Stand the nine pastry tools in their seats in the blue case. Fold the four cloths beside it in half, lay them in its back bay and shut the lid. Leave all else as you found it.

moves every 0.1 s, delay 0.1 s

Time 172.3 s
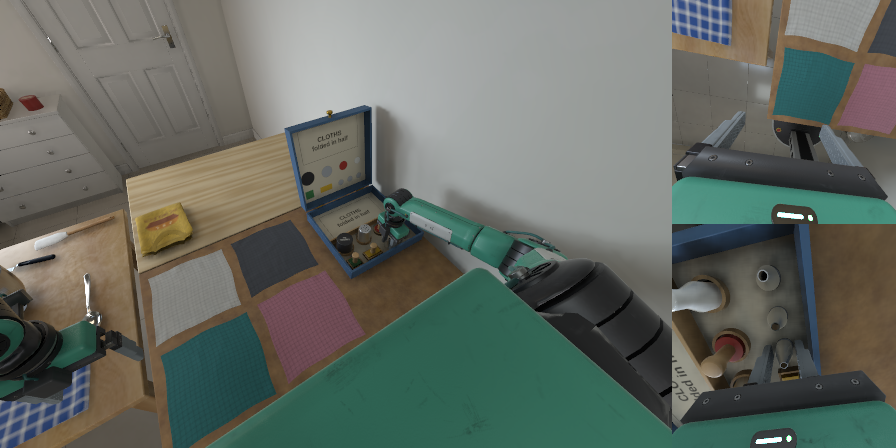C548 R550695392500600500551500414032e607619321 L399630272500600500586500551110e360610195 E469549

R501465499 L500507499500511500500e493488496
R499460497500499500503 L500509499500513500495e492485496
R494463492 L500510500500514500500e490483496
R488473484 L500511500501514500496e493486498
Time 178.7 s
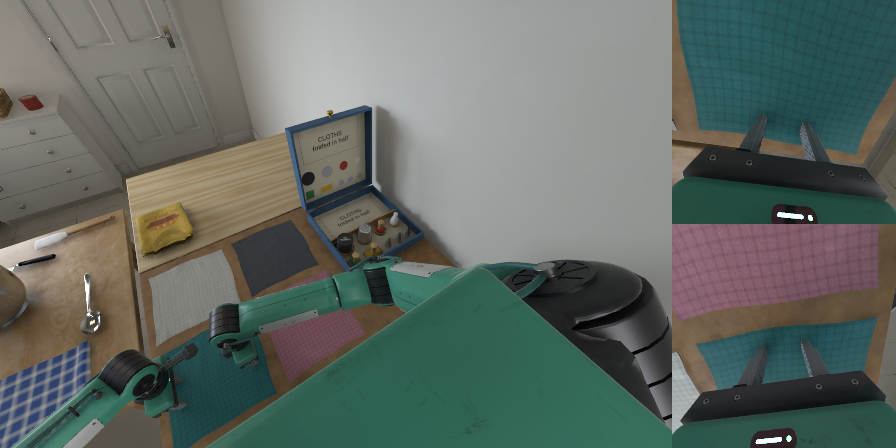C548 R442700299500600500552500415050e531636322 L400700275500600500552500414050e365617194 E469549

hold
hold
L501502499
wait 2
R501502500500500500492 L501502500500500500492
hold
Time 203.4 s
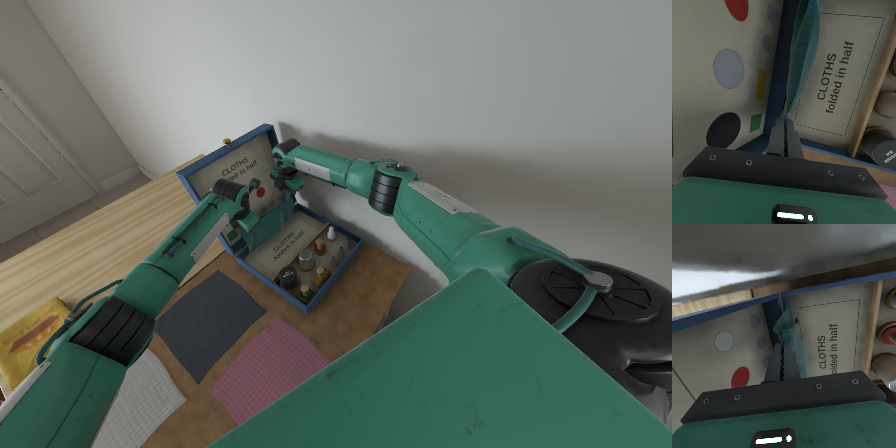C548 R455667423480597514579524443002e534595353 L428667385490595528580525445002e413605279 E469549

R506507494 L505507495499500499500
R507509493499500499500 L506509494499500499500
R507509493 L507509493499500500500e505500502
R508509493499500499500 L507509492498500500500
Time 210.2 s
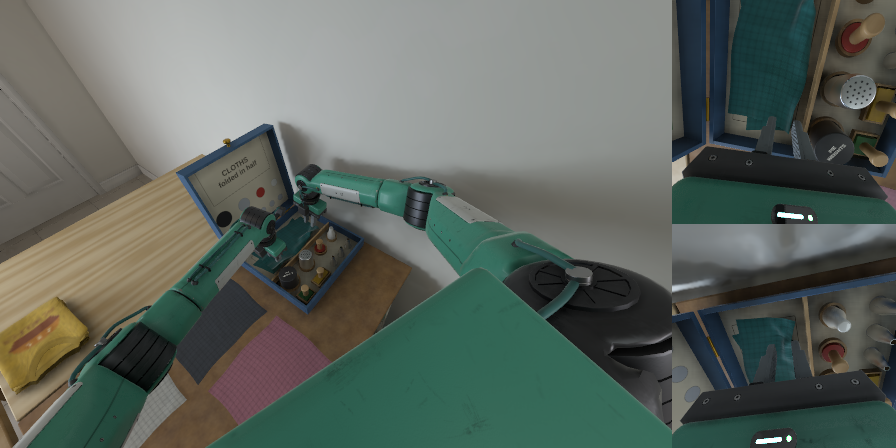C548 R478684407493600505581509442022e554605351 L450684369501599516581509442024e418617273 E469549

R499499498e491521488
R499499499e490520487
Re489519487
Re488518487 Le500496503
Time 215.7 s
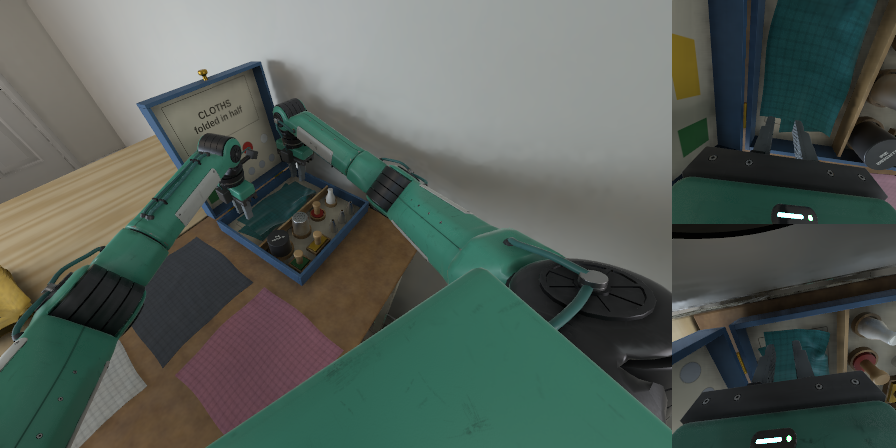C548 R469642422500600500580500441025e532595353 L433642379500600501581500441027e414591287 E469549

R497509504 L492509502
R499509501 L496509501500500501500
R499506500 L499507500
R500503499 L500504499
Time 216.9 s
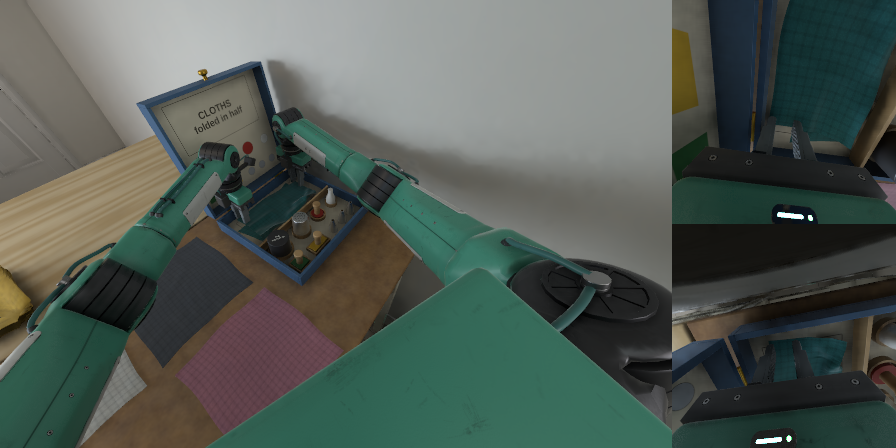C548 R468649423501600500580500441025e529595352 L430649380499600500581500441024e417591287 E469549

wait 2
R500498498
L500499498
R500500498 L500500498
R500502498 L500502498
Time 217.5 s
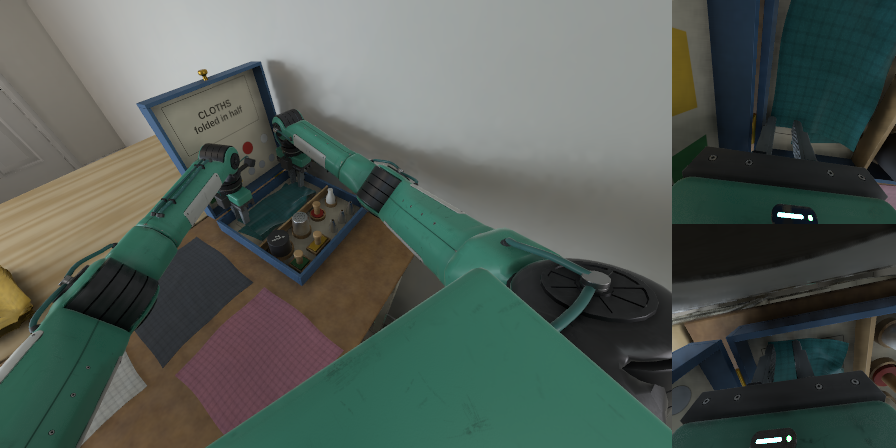C548 R468650423501600500580500441025e528596352 L429650381499600500581501441024e418591288 E469549

R500502498 L500503498
R500502498 L500503498
R500502498 L500502498
R500503498 L500503498
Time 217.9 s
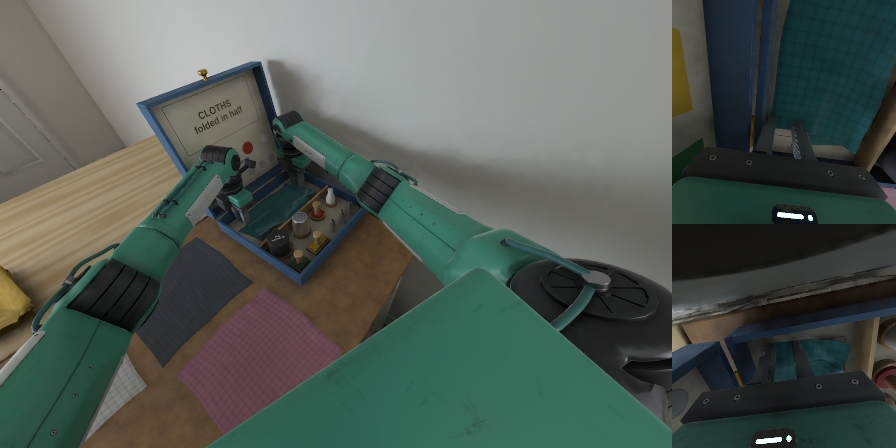C548 R468651424501600500580500441025e528596352 L429651381499600500581501441024e419591288 E469549

hold
hold
hold
L499503498500500499500
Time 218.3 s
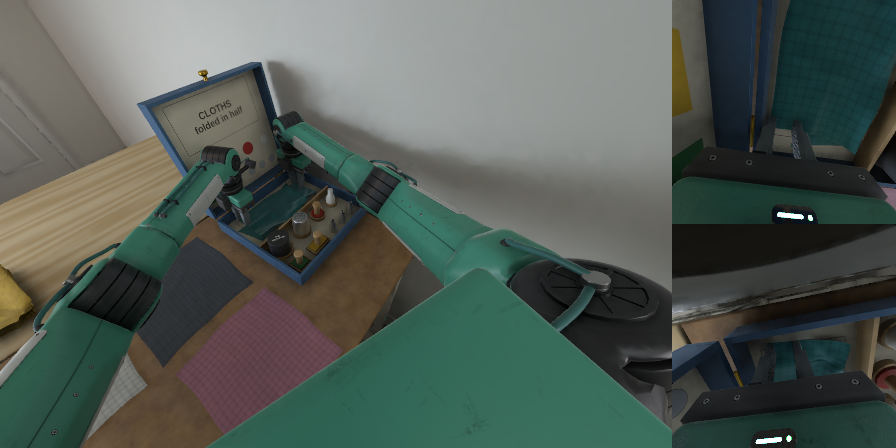C548 R468651424501600500580500441025e528596352 L429651381499600500581501441024e419591288 E469549

L499503498499500499500
R500503499499500499500 L500503498499500498500
L500503498499500498500
R500503498 L499502498499500499500
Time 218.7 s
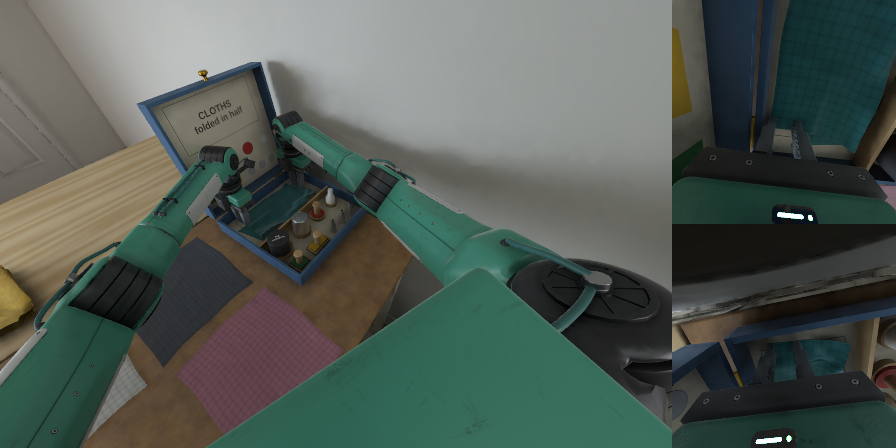C548 R468651424501600499580498441025e526595352 L429651381502600499580497441024e420590289 E469549

hold
L500503498
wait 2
R500503498500500499494 L500503498500500499495
L500502498
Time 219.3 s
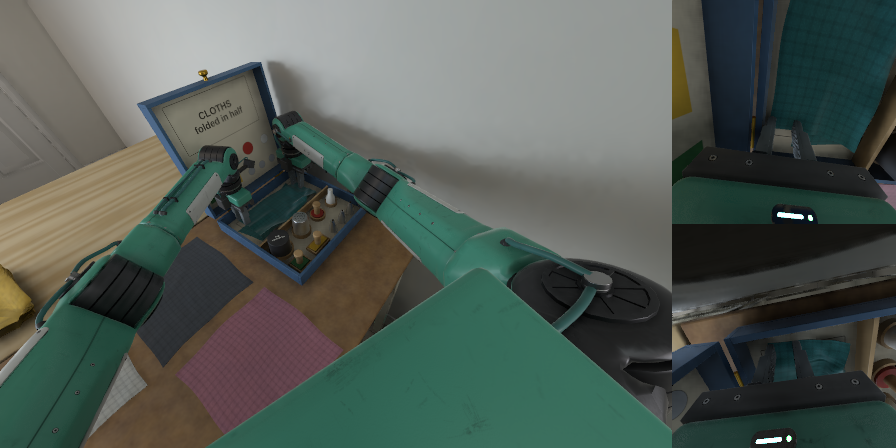C548 R468651424501600499580499441025e527595352 L429651381502600499580497441024e420590289 E469549

hold
R500502498
R500502498500500500496 L499503497499500500496
hold
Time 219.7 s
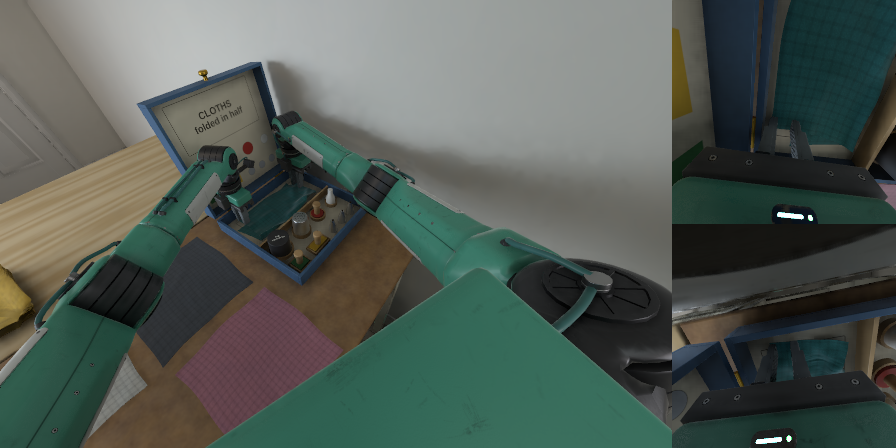C548 R468651424502600499580498441020e526595352 L429651381503600499580497441019e420590289 E469549

L500502497
hold
R501503498500500500495 L500502498500500500495
hold
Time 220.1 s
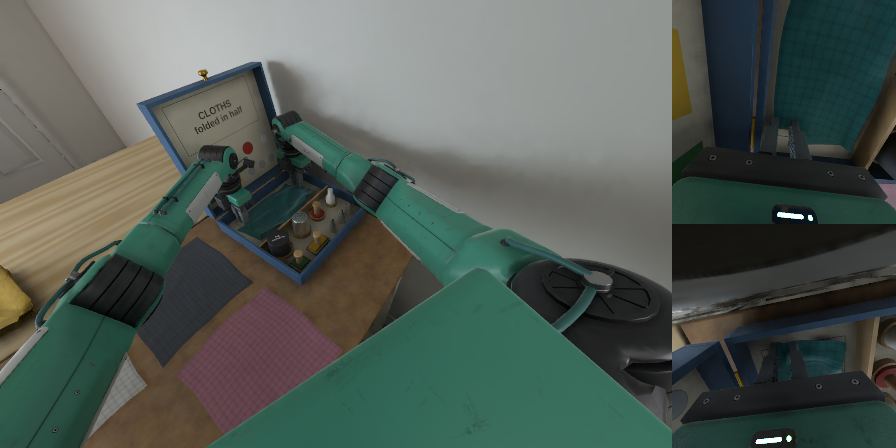C548 R468651424502600499580498441016e526595352 L429651381503600498580497441016e420590289 E469549

R500502498 L500503497
hold
R500503498500500500497 L499502497500499500497
L499502497500499500497
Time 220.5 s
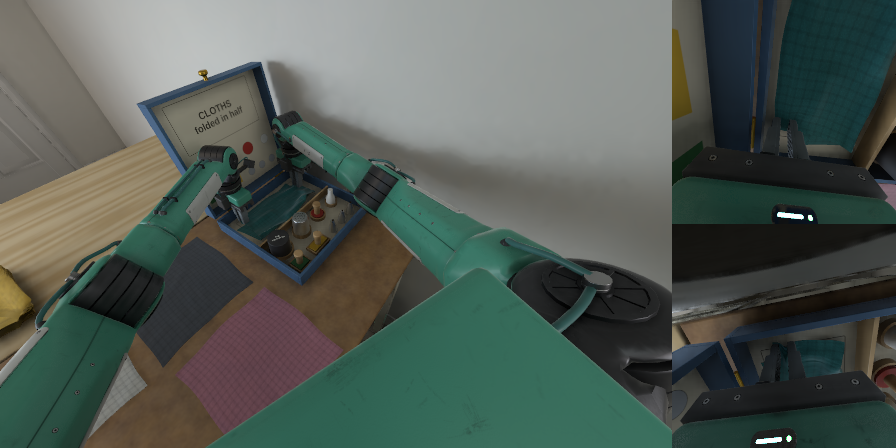C548 R468651424501600499581498441007e527595352 L429651381503600499581497441007e420590289 E469549

L499503498
hold
R500502499500500499495 L499503498499500500495
hold
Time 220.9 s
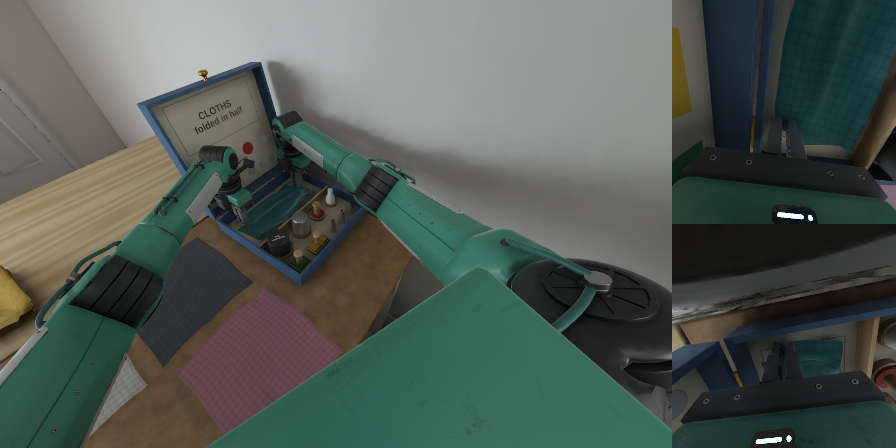C548 R468651424501600499581498441002e526595352 L429651381503600498581497441000e420590290 E469549

R500503498 L499502497500500500500
hold
hold
R501502498 L499503498
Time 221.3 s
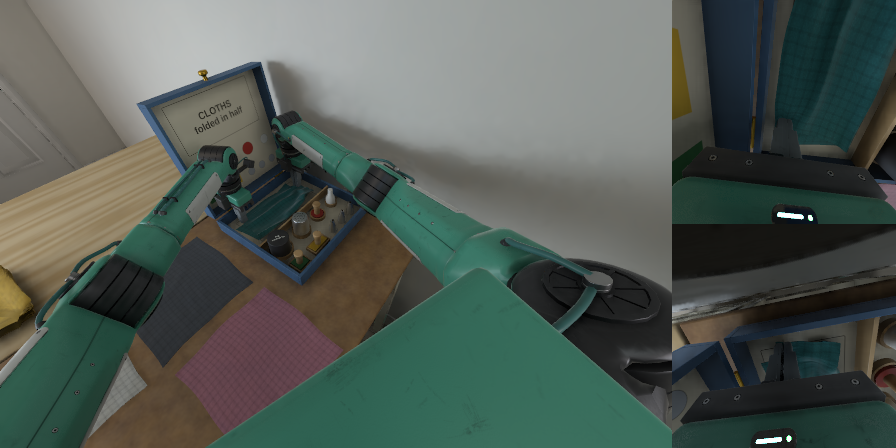C548 R468651424502600499581498441002e526595352 L429651381503600498581497441000e420590289 E469549

hold
hold
R500503499
L499502497
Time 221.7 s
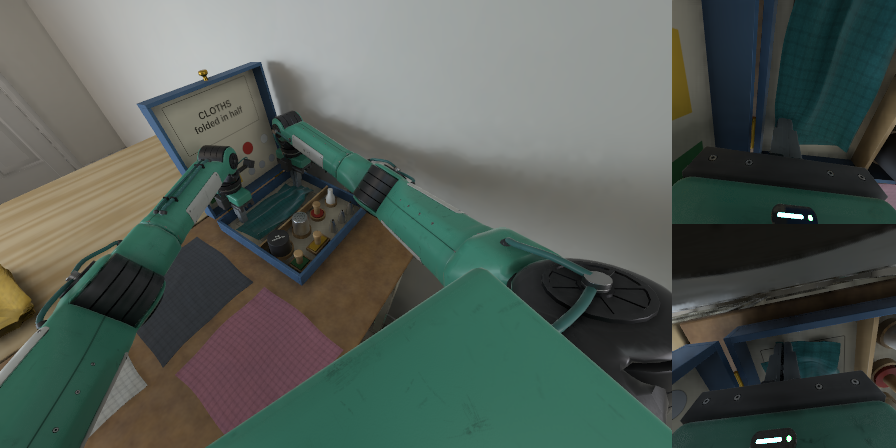C548 R468651424502600499581498441002e526595352 L429651381503600498581497441000e420590289 E469549

hold
hold
L499503498
R500502498
hold
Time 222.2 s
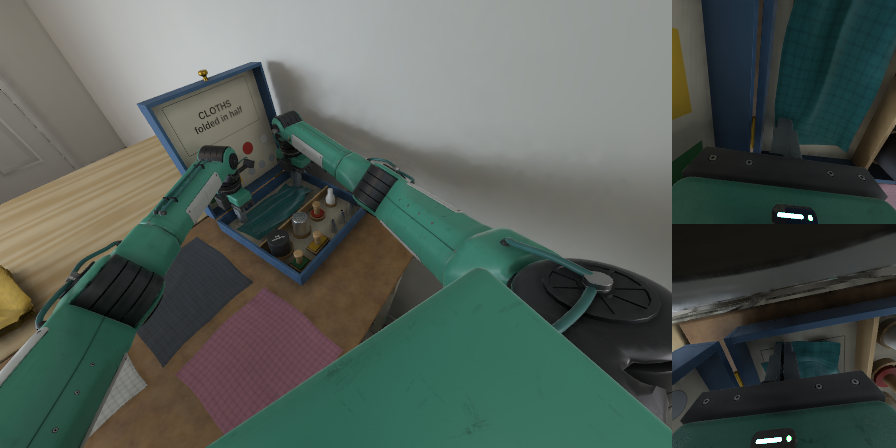C548 R468651424502600499581498441002e526594352 L429651381503600498581497441000e420590289 E469549

hold
R500503499
L499502497
hold
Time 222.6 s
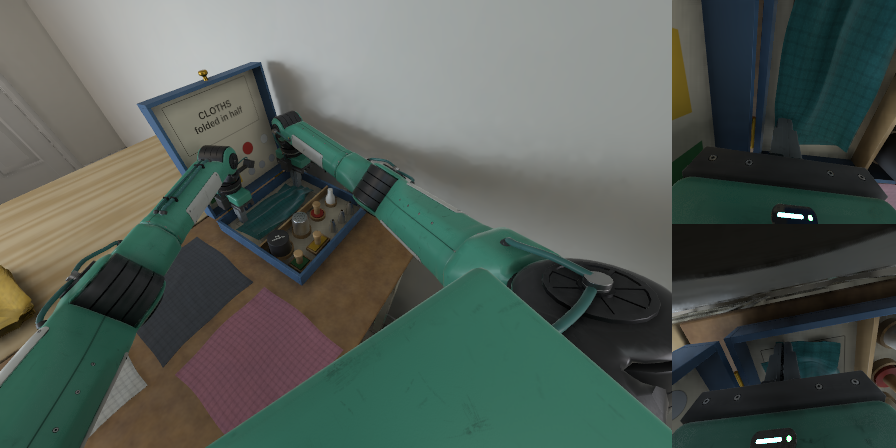C548 R468651424502600499581498441002e526594352 L429651381503600498581497441000e420590289 E469549

hold
R501502498 L499503498
hold
hold
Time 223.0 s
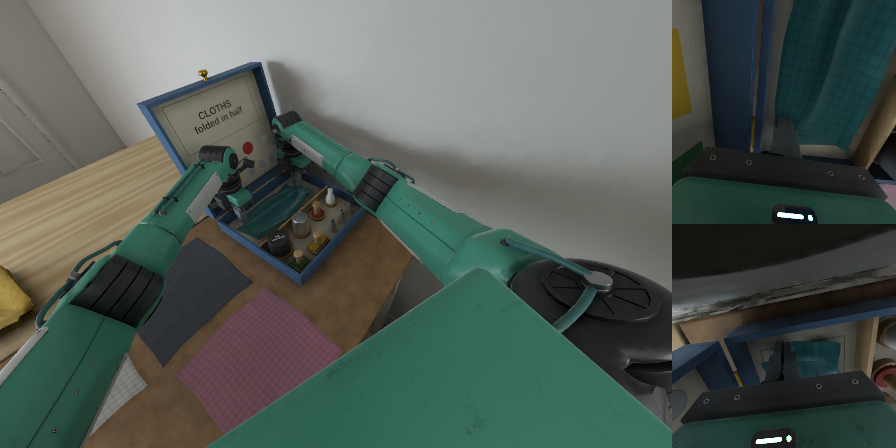C548 R468651424502600499581498441002e526595352 L429651381503600498581497441000e420590289 E469549

R500503499
hold
L499502497
hold
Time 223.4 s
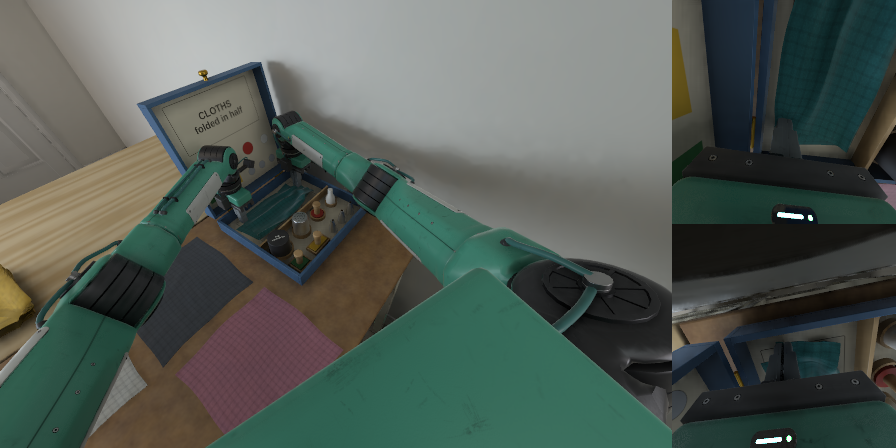C548 R468651424502600499581498441002e526594352 L429651381503600498581497441000e420590289 E469549

R500502498 L499503498
hold
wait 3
R500503499 L499502498
hold
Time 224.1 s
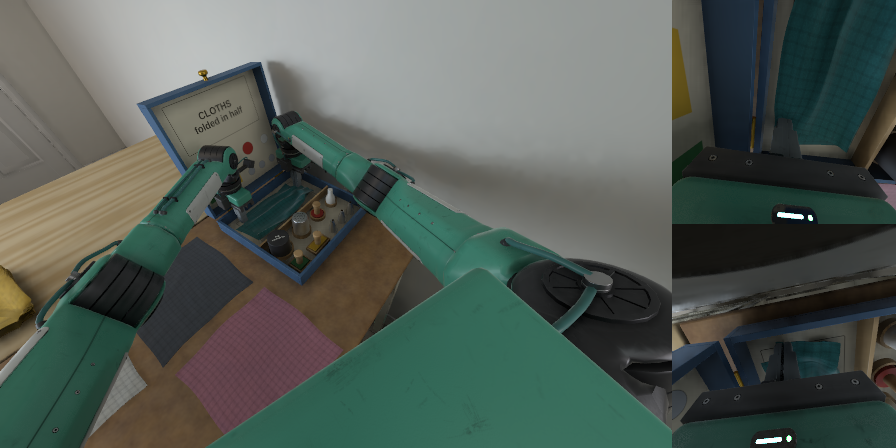C548 R468651424502600499581498441002e526594352 L429651381503600498581497441000e420590289 E469549

hold
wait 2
R500502498 L499503497
hold
hold
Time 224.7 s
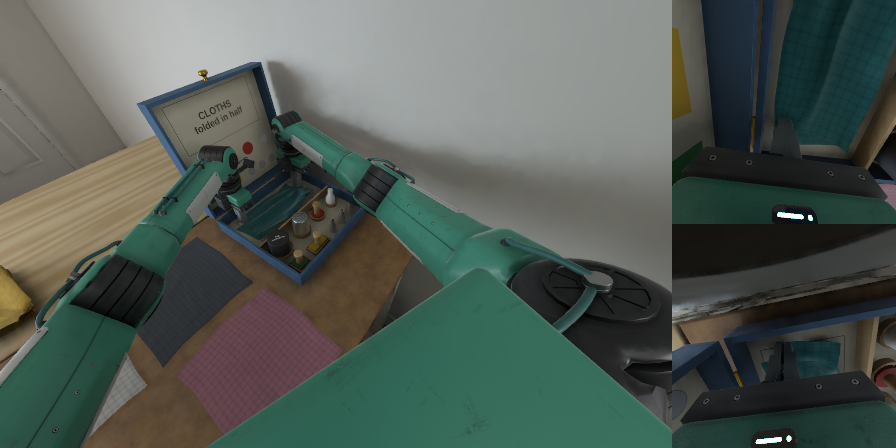C548 R468651424502600499581498441002e526595352 L429651381503600498581497441000e420590289 E469549

hold
R500503499 L499502498
hold
L499503498
hold
R500502498
hold
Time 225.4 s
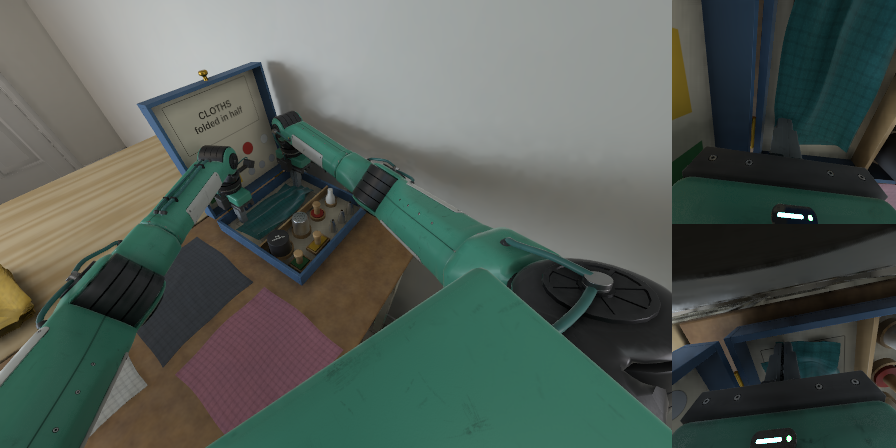C548 R468651424502600499581498441002e526595352 L429651381503600498581497441000e420590290 E469549

L499502497
hold
R500503499
hold
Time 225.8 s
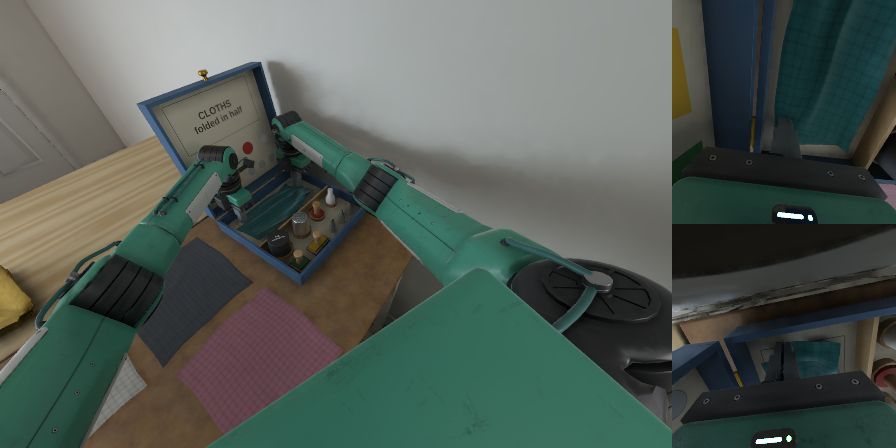C548 R468651424502600499581498441002e526594352 L429651381503600498581497441000e420590289 E469549

R501502498 L499503498
hold
hold
R500502499
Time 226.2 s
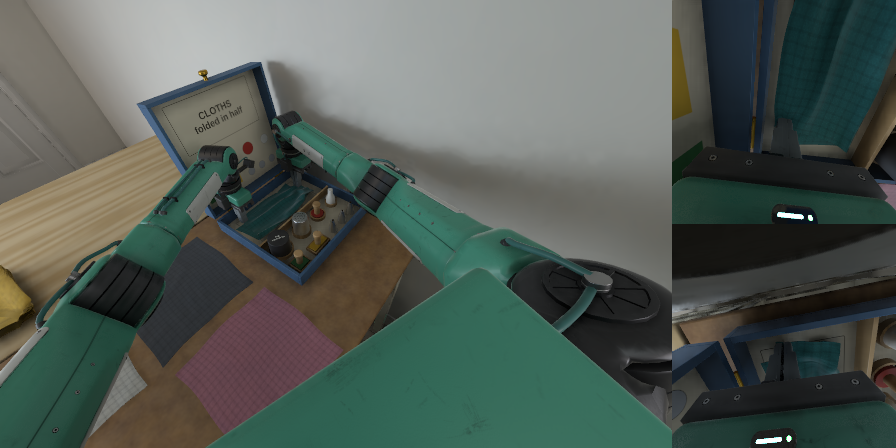C548 R468651424502600499581498441002e526595352 L429651381503600498581497441000e420590289 E469549

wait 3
R500501499 L499502498
R500500499 L499500498
R500498498 L499499497
R501496498 L500496497
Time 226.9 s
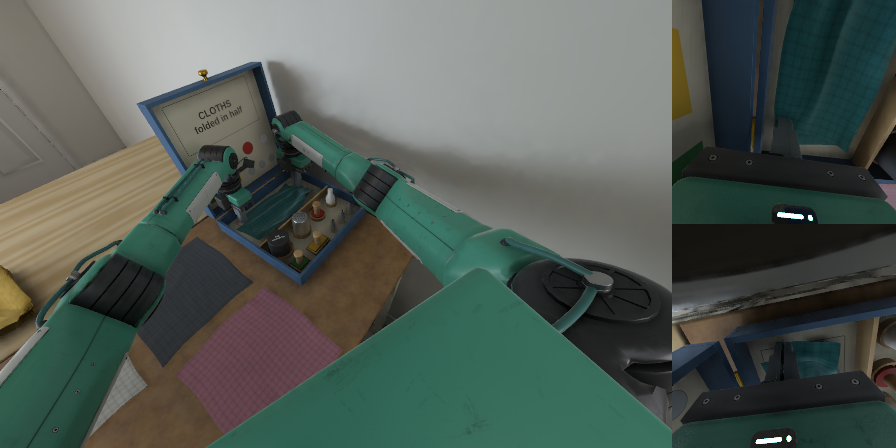C548 R468651424502600499581498441002e526594352 L429651381503600498581497441000e420590289 E469549

R501493498 L500493497
R500490498 L500491498
R500490498 L500491498
R500494498
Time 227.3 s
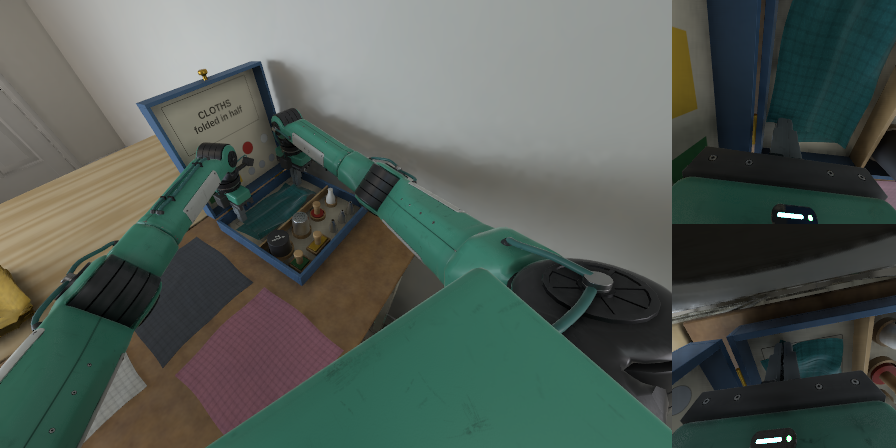C548 R468649423502600499581498441002e527594352 L429649381503600498581497441000e419590288 E469549

hold
hold
L500499501501500498500
L500499504502500496500
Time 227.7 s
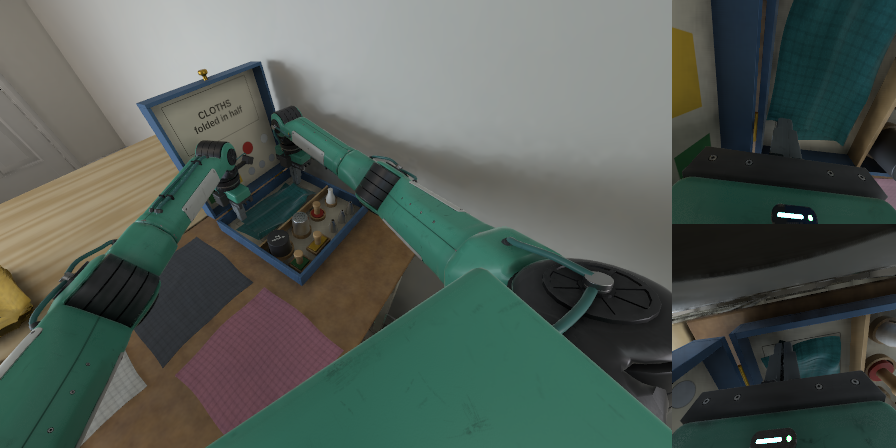C548 R468648423502600499581498441002e528594352 L429648381503600498581497441000e419589288 E469549

L500500506502500495500
L500501506502500495500
L501503504502500496500
L500505502502500498500
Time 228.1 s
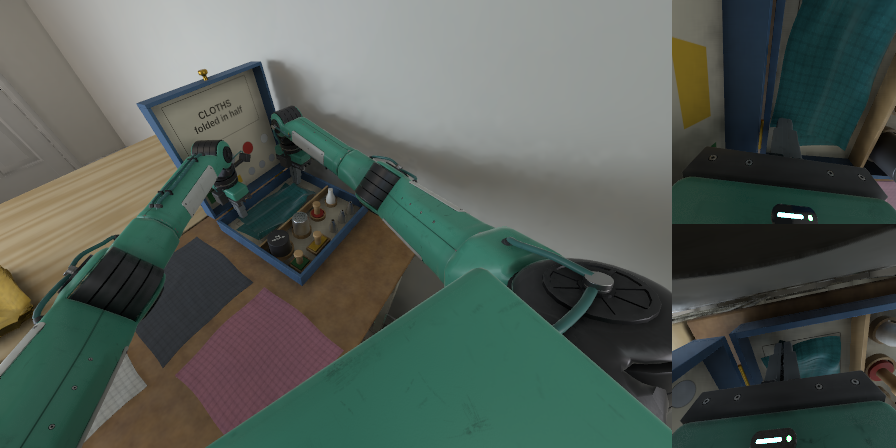C548 R468648423502600499581498441002e528594352 L429649384510599501580492441000e422586290 E469549

hold
hold
hold
L500499497
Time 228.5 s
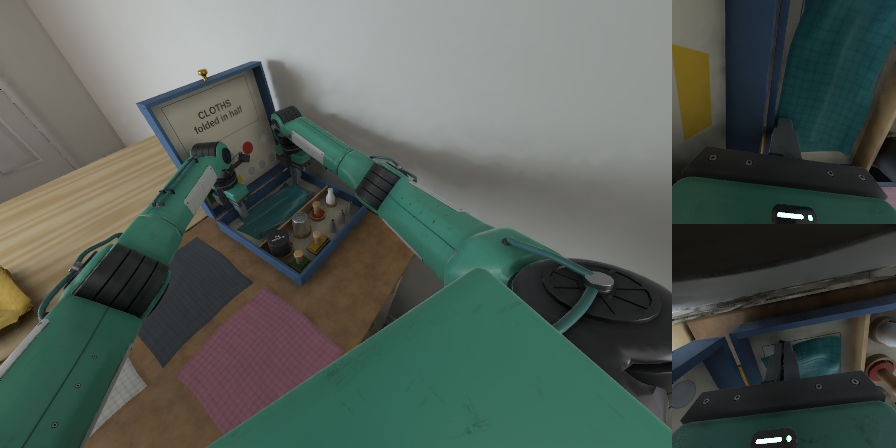C548 R468648423502600499581498441002e528594352 L429650385511599502580492441000e423586291 E469549

hold
hold
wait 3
L500498496
hold
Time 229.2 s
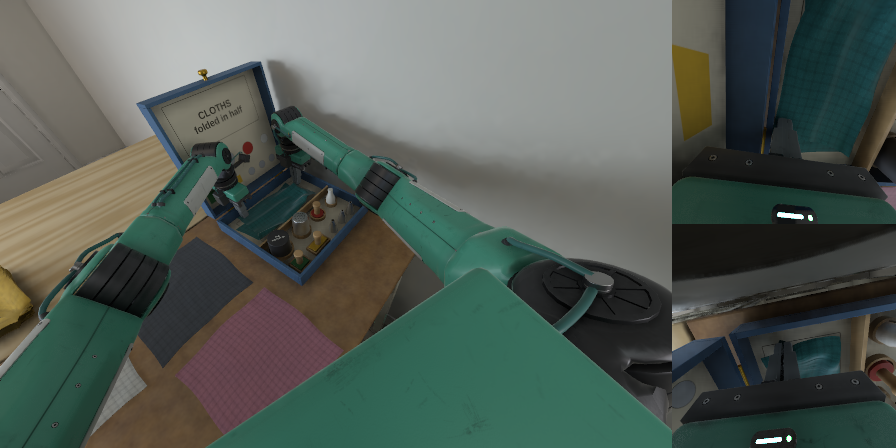C548 R468648423502600499581498441002e528594352 L429650385511599502580492441000e424586291 E469549

hold
hold
hold
L500500497
hold
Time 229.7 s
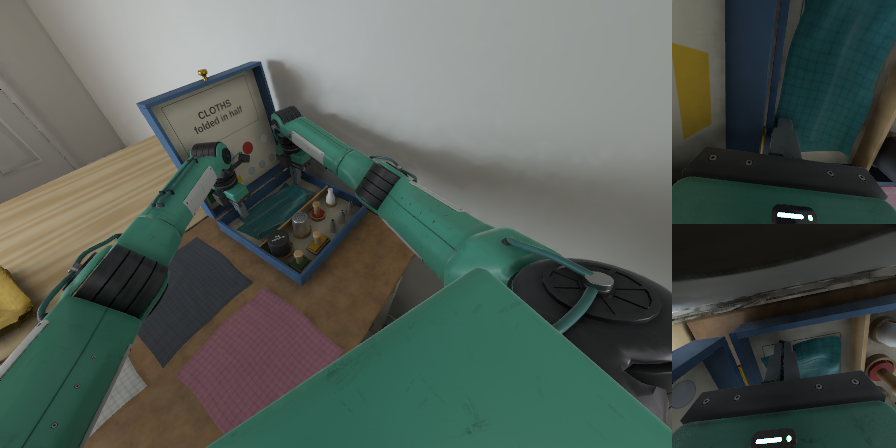C548 R468648423502600499581498441002e528594352 L429650385511599502580492441000e423586291 E469549

L501500497
L501500497
L500501497
hold
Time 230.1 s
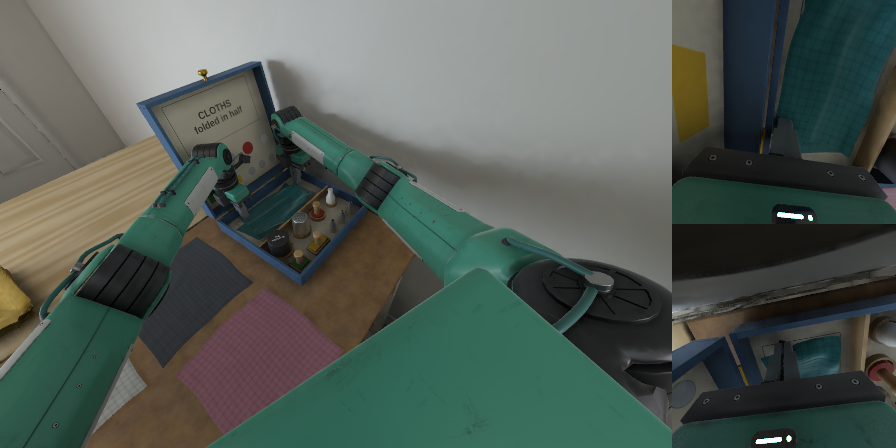C548 R468648423502600499581498441002e528594352 L430651385511599502580492441000e424586291 E469549

hold
R498498498 L499500494
R496496498501500501500 L498500492
R495495497 L497500491
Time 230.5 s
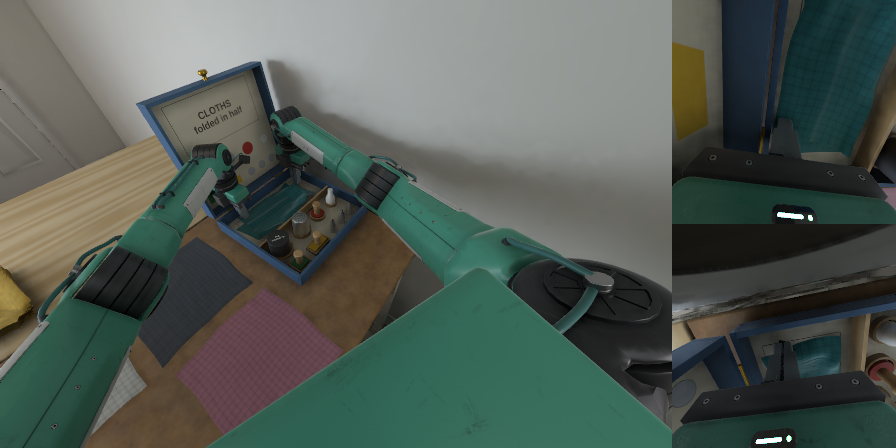C548 R468648423502600499581498441002e527594352 L429651384511599502580492441000e423587290 E469549

R495496497 L497500491
R495496497 L497500491
R495496497 L498501491500500499500
R495497497 L499500491
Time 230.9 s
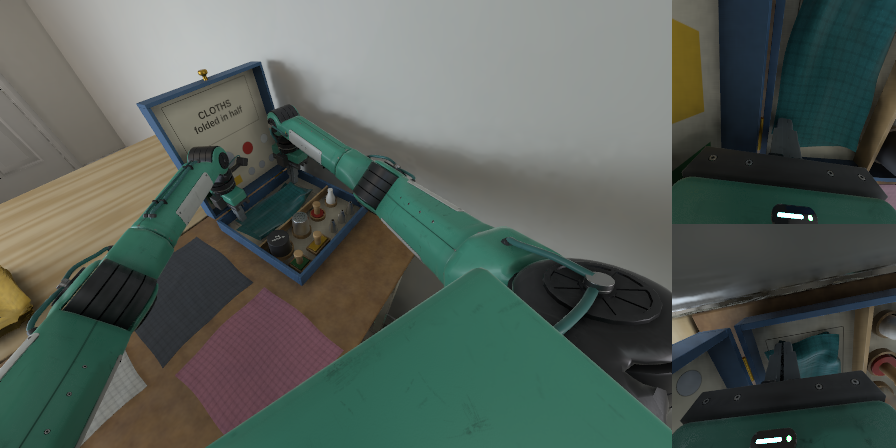C548 R465646423501600500581499441002e526593352 L428651382512599502580492441000e416592287 E469549

R495497497 L499500492
R495498498 L500501492
R495498498 L501501492
R495498498501500501500 L501500491
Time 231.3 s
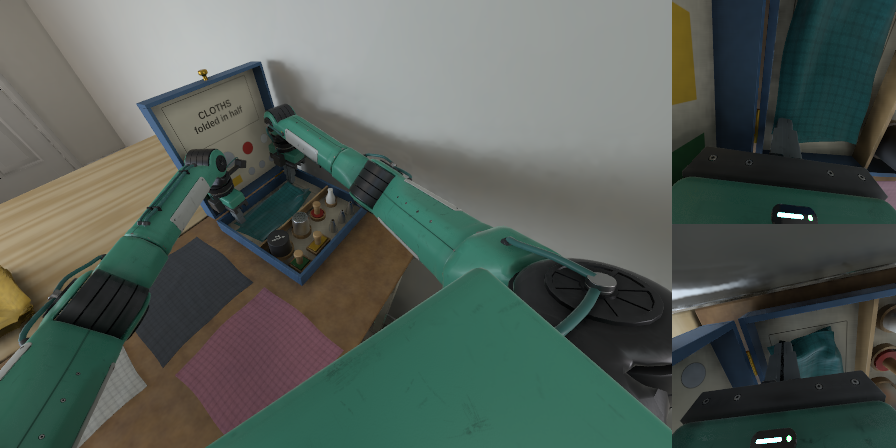C548 R463646422501600499581499441002e524592352 L428651379512599502580492441000e413595285 E469549

R495498499 L501500491
R495498499 L502501492
R494497498 L502501492
R494498498 L501501492
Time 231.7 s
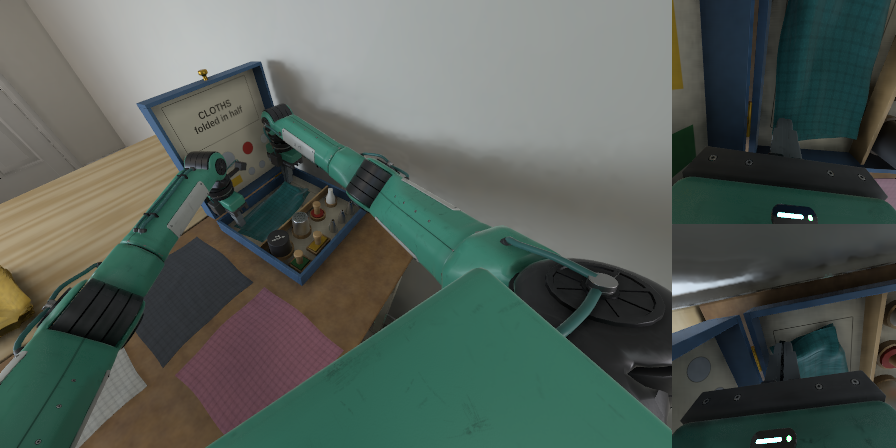C548 R461646423500600500581500441002e522591352 L429651377512599502580492441000e411597283 E469549

R495498499 L500501492
hold
hold
hold
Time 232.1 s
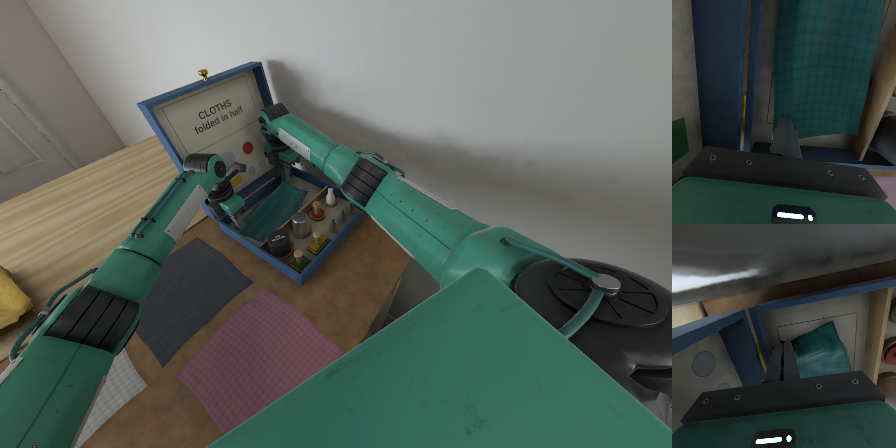C548 R459645423500600500581500441002e520590351 L429651375512599502580492441000e409599281 E469549

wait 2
L501495497
L501490497
L502490496502500501500
L504493493503500501500
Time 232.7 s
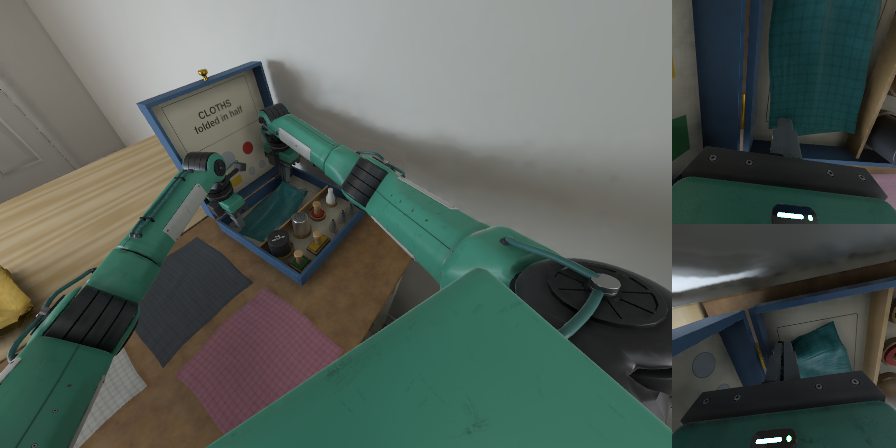C548 R459646423500600500581500441002e520590351 L430649374512599503580492441000e408599280 E469549

L505497491504500501500
L505499491504500501500
L505499491504499501500
L506500491504499501500
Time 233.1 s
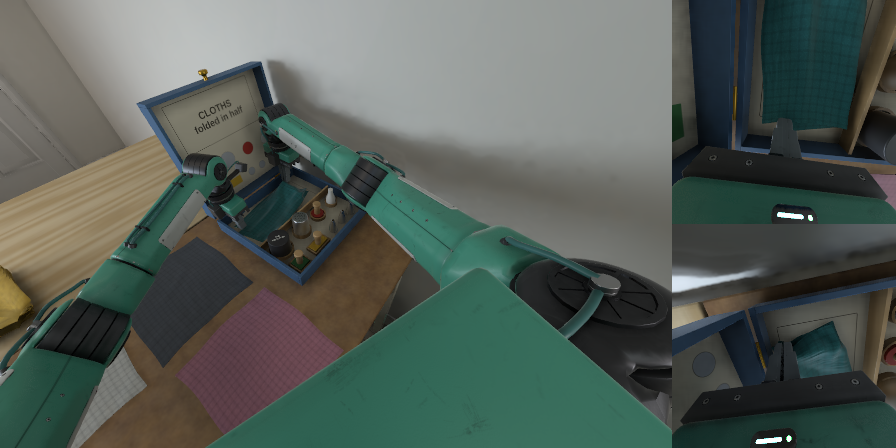C548 R459645423500600500581500441002e520590351 L432648371510599508580497441000e404604276 E469549

L505503491504500501500
L503505493
L502503496
hold
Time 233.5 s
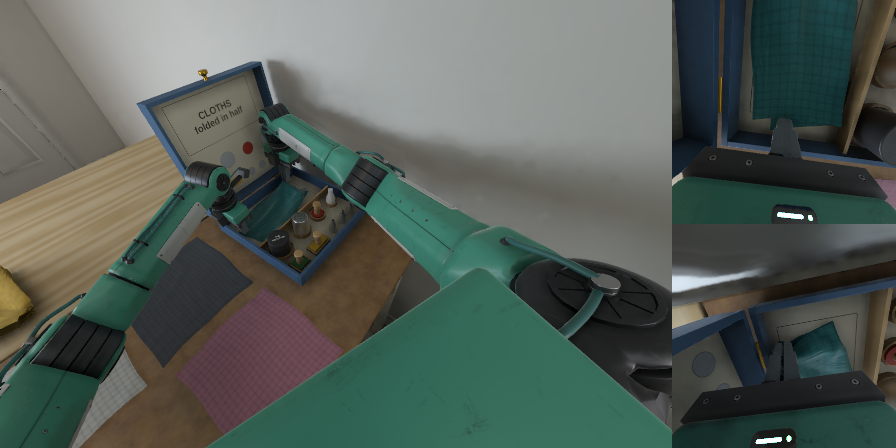C548 R459645423500600500581500441002e520590352 L434650368509599513581501441000e403607273 E469549

hold
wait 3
L500500500
hold
hold
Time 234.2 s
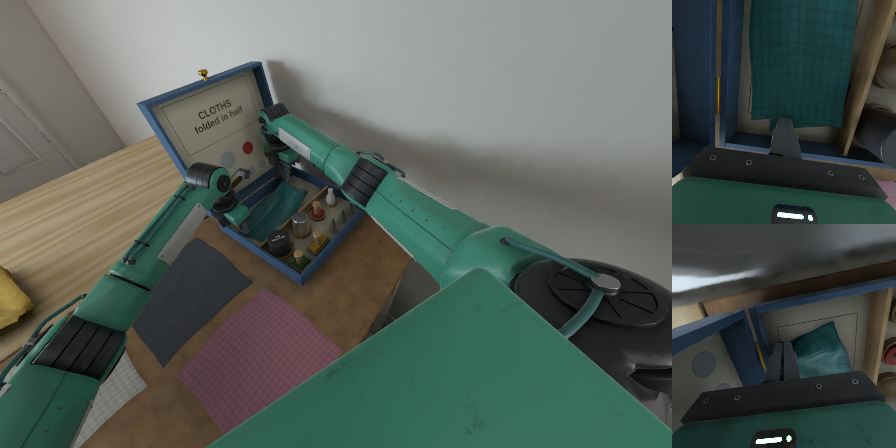C548 R459645423500600500581500441002e520590351 L434650369509599513581500441000e403607273 E469549

hold
L499499498
hold
L499500498
L499501498
hold
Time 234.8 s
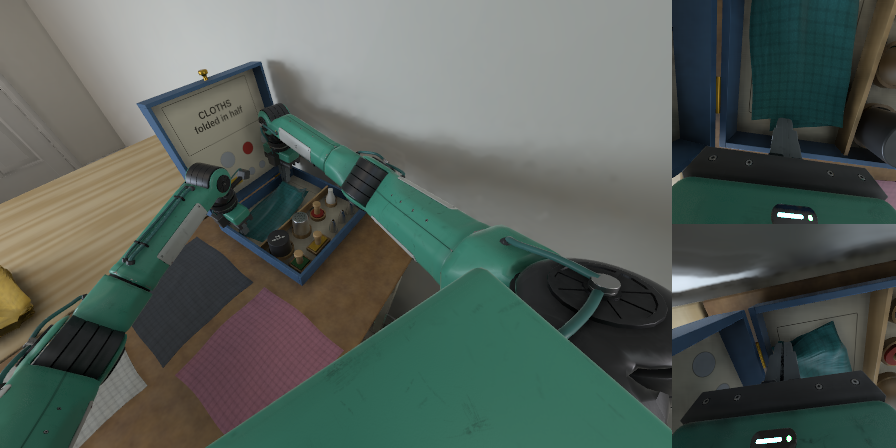C548 R459645423500600500581500441002e520590351 L434650368509599513581500441000e403608273 E469549

L500501499
hold
hold
hold
